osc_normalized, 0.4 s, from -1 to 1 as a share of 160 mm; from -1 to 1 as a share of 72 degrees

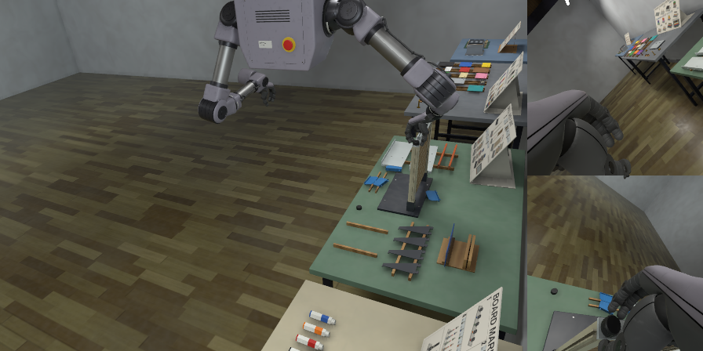R 297 -401 340, 0 -2 -100, 44 90 -2, 35, tips 15 21 124, 23 72 125, 5 72 125, -11 40 66, -27 38 59. L 350 305 435, 26 10 -96, -96 12 -24, 25, tips 15 -27 124, 22 -67 125, 5 -66 125, -11 -40 66, -27 -38 59. Base. Camera -1293 -675 1095, 73 47 -49, 49 -87 -10

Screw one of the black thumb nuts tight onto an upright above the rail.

[0.002, 0.002, 0.001, -0.002, 0.001, 0.218, 0.62, 0.000, 0.038, 0.000, -0.003, -0.053, 0.001, 0.000, -0.047, 0.001, 0.000, 0.000, 0.000, 0.000, 0.000, 0.000, 0.000, 0.000, 0.000, 0.000, 0.000, 0.000, 0.48, 0.000, 0.000, 0.000, 0.000, 0.000, 0.000, 0.000, 0.000, 0.000, 0.000, 0.000, 0.000, 0.000, 0.000, 0.000, 0.000, 0.000, 0.000]
